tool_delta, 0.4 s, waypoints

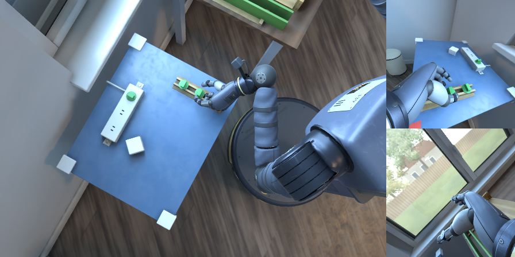R 259 882 569, -98 10 -18, -19 -13 97, 96, tips 15 -12 123, 21 106 124, 4 106 125, -13 107 122, -28 104 102. L 35 1147 239, -64 69 35, 48 0 88, 21, tips 15 -22 124, 15 -72 125, 7 -44 74, -10 -40 66, -21 -39 60. Base. Camera 1210, 1 99 10, 100 -1 0

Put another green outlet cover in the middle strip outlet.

R500500500 L483500516500500500501t500501500i500500500m500501500r499500500l500500500 B500500500
